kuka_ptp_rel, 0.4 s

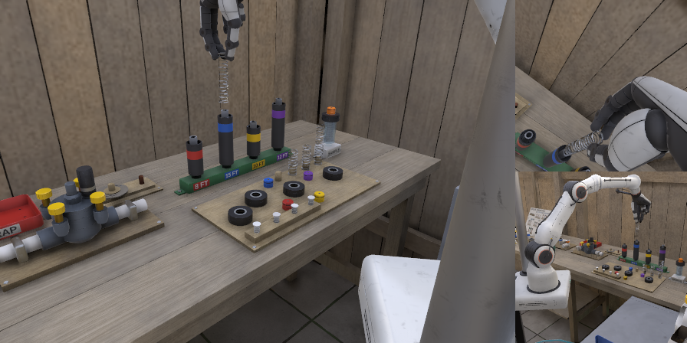R joints -36 33 59 -7 61 -37, 648 486 1116, 3 -3 -100, 62 79 -1, 17, tips 21 47 177, 33 87 178, 9 84 178, -15 61 79, -32 59 72. Torso joints 488. Base. Camera -270 280 1218, 90 12 -41, 13 -99 1

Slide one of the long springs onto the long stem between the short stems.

PTP_REL {A1 -0.54, A2 0.24, A3 1.15, A4 -0.91, A5 -1.68, A6 1.02}
GRIP(1.8)
